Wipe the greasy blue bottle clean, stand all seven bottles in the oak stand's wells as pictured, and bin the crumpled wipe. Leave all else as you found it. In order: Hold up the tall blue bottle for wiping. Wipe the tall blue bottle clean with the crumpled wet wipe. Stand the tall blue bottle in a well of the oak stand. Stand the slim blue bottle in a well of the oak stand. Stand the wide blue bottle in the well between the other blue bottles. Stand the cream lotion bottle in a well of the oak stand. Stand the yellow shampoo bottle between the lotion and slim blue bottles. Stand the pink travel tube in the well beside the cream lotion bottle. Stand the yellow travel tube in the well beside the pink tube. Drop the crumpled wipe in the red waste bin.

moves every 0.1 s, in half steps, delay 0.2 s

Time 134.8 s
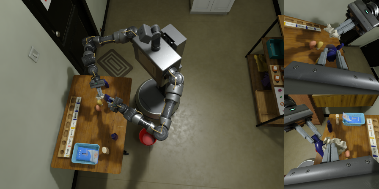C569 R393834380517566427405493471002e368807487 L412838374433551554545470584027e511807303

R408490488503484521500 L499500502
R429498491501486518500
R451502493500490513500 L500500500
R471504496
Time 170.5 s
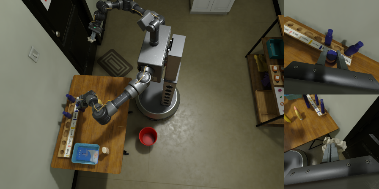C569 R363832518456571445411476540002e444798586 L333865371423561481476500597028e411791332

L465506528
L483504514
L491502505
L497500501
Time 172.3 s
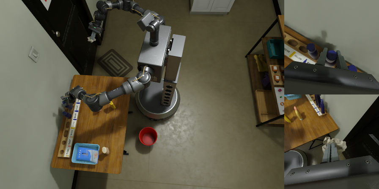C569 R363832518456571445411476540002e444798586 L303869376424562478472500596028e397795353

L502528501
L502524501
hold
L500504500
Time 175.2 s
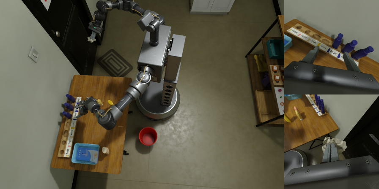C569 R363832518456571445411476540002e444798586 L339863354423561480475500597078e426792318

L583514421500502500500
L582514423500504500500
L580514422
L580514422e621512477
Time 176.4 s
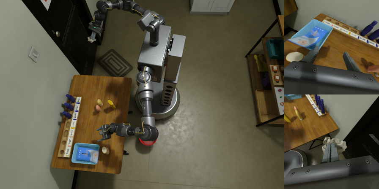C569 R363832518456571445411476540002e444798586 L387872307423561484480500598078e493796300

L570518424
L562518434500502500500
L542514451
L527512466
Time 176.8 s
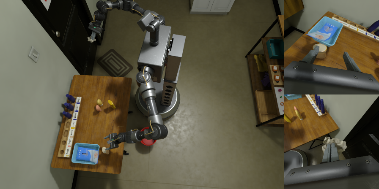C569 R363832518456571445411476540002e444798586 L403876291422561485481500598078e507795303

L513508482
L507504490
hold
hold
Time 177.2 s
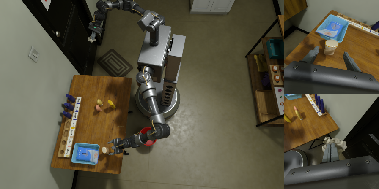C569 R363832518456571445411476540002e444798586 L409878283422561486482500598078e511795304

hold
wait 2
L486508498
L469518495
L453528492
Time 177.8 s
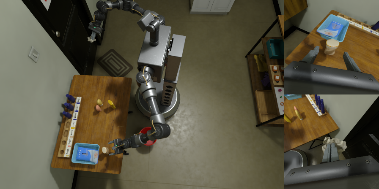C569 R363832518456571445411476540002e444798586 L410879283422561486482500598078e511795304

L447534491
L449534492
L455528492e454524494
L466522493e466520497
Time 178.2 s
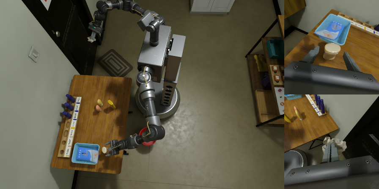C569 R363832518456571445411476540002e444798586 L400885281422561486482500598078e502799302

L476516495
L486508498
hold
hold
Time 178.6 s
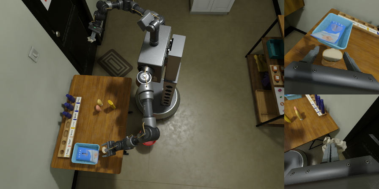C569 R363832518456571445411476540002e444798586 L394889280422561486482500598078e494803301

L502498501500500500469
hold
hold
hold
hold
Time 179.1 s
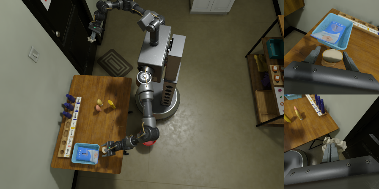C569 R363832518456571445411476540002e444798586 L394889280422561486482500598064e493804301

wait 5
L500482500
L500460500
L500432500
L501412498500496500500e539460502
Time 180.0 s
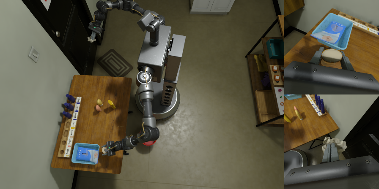C569 R363832518456571445411476540002e444798586 L394888280422561486482500598052e493803301

L501394494500486500500e544462505
L500388485500474500500
L500386476500464500500
L500388467500458500500
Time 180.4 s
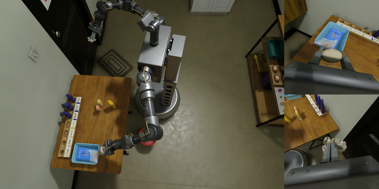C569 R363832518456571445411476540002e444799586 L394872279423562483478500598052e500796301

L502388463500454500500e496470498
L502388461500450500500
L504394462499446502500
L503402464500444500500
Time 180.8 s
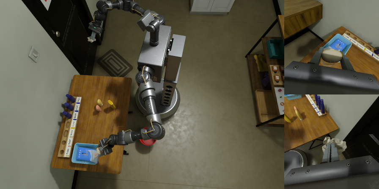C569 R363832518456571445411476540002e444798586 L394849273431562463453500588052e503788302

L504418473498446499500
L504432478498448499500
L506446483500456500500e416482496
L504456486500464500500e425480500
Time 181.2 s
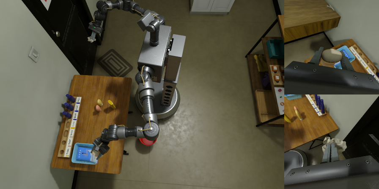C569 R363832518456571445411476540002e444798586 L395830267448562441425500566052e493782301

L504470491500474500500e446474503
L503480495500482500500e463474505
L502490496500490500500e480478504
L500494500e488486503
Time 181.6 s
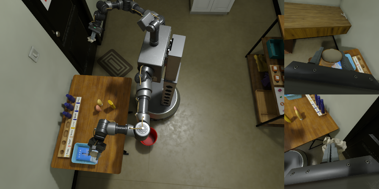C569 R363832518456571445411476540002e444798586 L396820264464561429411500545052e480778301

L500498500500498500500e495492502
hold
hold
hold
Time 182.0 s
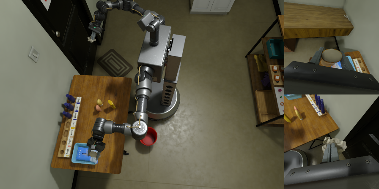C569 R363832518456571445411476540002e444798586 L396818263468561428409500541052e477774301

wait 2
B499500498
B497500496
B495500493
B493500491
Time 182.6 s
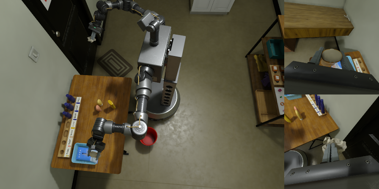C569 R363832518456571445411476540002e445798586 L396819263468561428408500540052e477774301

B492500490
B491500489
B490500488
B489500486
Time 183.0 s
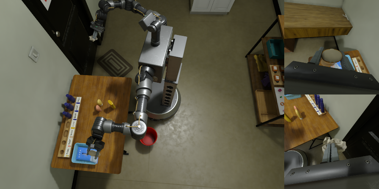C569 R367832521455571446412476542002e450798587 L395819266466561428409500542052e476774302

B489500486
B490500486
B490500487
B490500487
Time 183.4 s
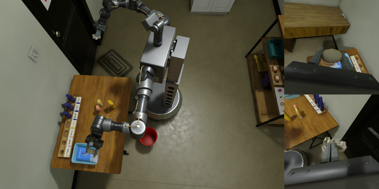C569 R374832526453571447414476545002e459798589 L392819269464561430411500546052e474774302

B491500488
B492500490
B493500492
B494500493
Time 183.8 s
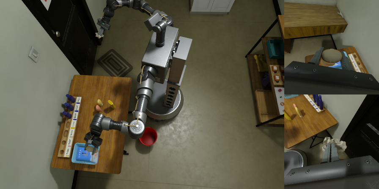C569 R380832530451571449416476548002e468798590 L389819273461561431413500549052e473774303

B496500495
hold
B499500499
B499500498
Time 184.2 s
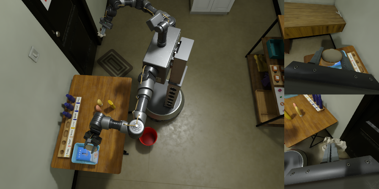C569 R385832532450571450417476550002e473798590 L388819275460561432414500551052e472774303

B497500496
B495500494
B493500491
B492500489
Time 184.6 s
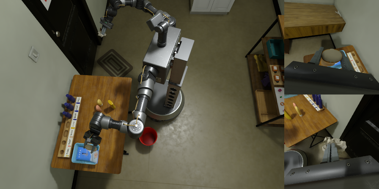C569 R385832533449571451417476550002e475798590 L387819275459561432414500551052e472774303

B491500488
B490500488
B490500487
B489500486
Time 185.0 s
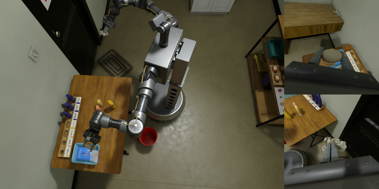C569 R391832535448571452419476553002e482798590 L385819278457561433416500554052e471774304

B489500486
B489500487
B490500487
B491500488
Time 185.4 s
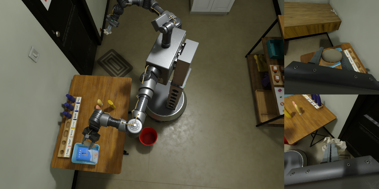C569 R398832539446571454421476556002e491798590 L383819282455561435418500557052e469774304

B492500490
B494500492
B495500494
B497500495
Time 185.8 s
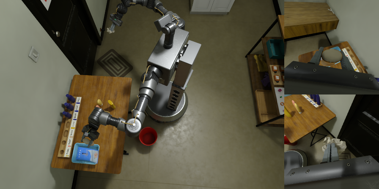C569 R405832542445571456423476558002e500798590 L381819286453561437420500560052e468774305

hold
B499500499
B498500498
B496500496
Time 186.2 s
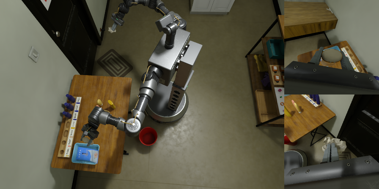C569 R408832543444571457423476560002e503798590 L380819287452561437421500561052e467774305

B495500494
B493500492
B492500489
B491500488
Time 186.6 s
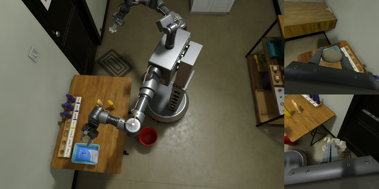C569 R410832544444571457424476560002e506798590 L379819288451561438421500562052e467774305

B490500487
B490500487
B489500486
B489500486
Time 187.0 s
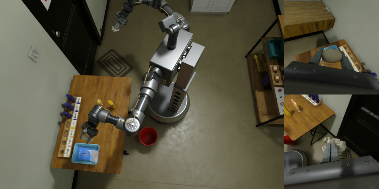C569 R415832546443571459426476562002e513798589 L378819292449561439423500564052e466774306

B489500486
B491500487
B491500489
B492500490
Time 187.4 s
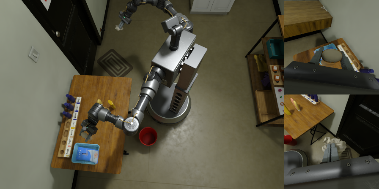C569 R424832549441571461428476566002e523798588 L376819296447561441426500567052e464774307

B493500492
B495500493
hold
B499500498
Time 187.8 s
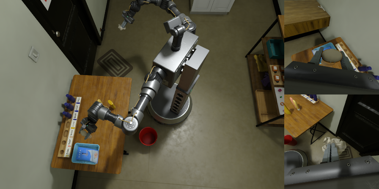C569 R430832551440571463430476568002e530798587 L374819300445561443428500569052e463774308

hold
B498500498
B496500496
B494500493
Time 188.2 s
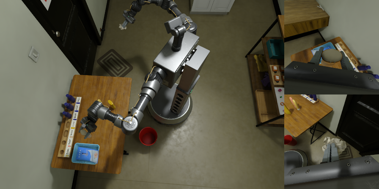C569 R432832551439571464431476568002e532798587 L374819301445561443428500570052e463774308

B493500491
B492500489
B491500488
B490500487
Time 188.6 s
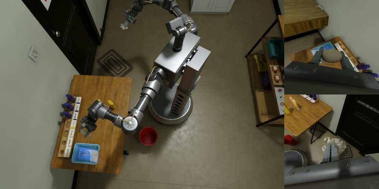C569 R435832552439571464432476569002e536798586 L374819302444561444429500571052e462774308

B489500486
B489500486
B489500486
B490500487
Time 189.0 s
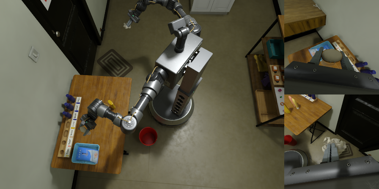C569 R442832554438571467434476571002e545798584 L372819306442561446432500573052e461774309

B491500487
B491500489
B492500490
B494500492
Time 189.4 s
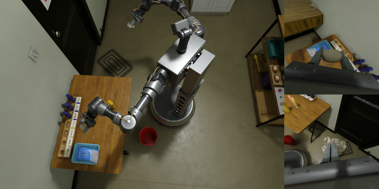C569 R451832556436571469438476574002e554798582 L371819311440561449435500576052e459774311

B495500494
B497500497
hold
B499500499
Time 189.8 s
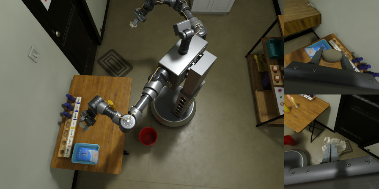C569 R457832556435571471439476576002e560798580 L370819314438561450437500578052e459774311

B498500497
B496500495
B494500493
B493500491
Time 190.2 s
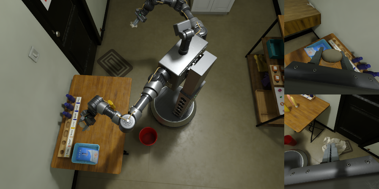C569 R457832557435571471440476576002e561798579 L369819315438561451437500578052e459774311

B492500489
B491500488
B490500487
B489500486
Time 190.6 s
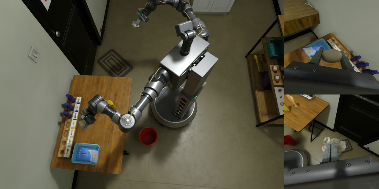C569 R463832557435571473442476578002e567798578 L369819318437561452439500579052e458774312

B489500486
B489500486
B490500487
B490500487
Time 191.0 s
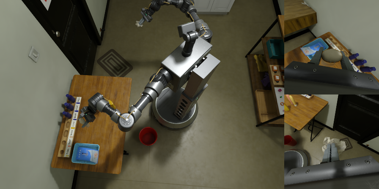C569 R471832558434571475445476580002e576798574 L368819322435561454442500582052e457774313

B491500489
B492500490
B494500492
B496500494
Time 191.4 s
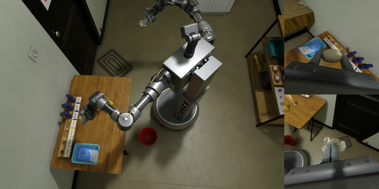C569 R479832559433571478448476582002e584798571 L367819327434561457445500584052e455774314

B497500497
hold
B499500499
B498500497
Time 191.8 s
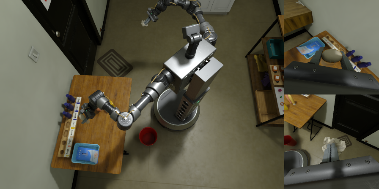C569 R483832559432571479449476583002e588798569 L367819329433561458447500585052e455774315

B496500495
B494500493
B493500491
B492500489
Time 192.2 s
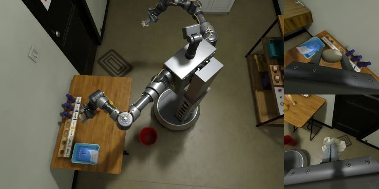C569 R484832559432571479450476583002e590798568 L367819330433561459448500585052e455774315

B491500488
B490500487
B489500486
B489500486
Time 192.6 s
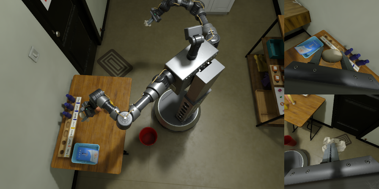C569 R490832559432571481452476584002e596798566 L367819333431561461450500587052e454774316

B489500486
B490500487
B491500488
B491500489
